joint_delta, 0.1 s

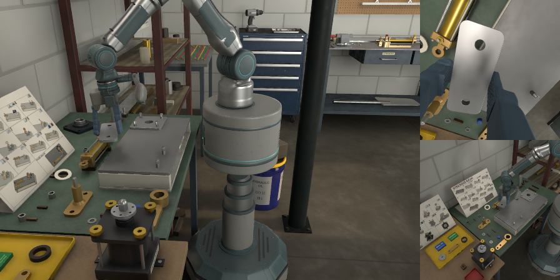R joints -45 34 98 2 53 -65, 415 393 979, -7 -4 -100, -94 -33 8, 57. Torso joints 207. Base. Camera -32 1458 1441, 11 -91 -41, -99 -12 0

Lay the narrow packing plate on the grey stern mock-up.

R452488499523509632490 B500500500
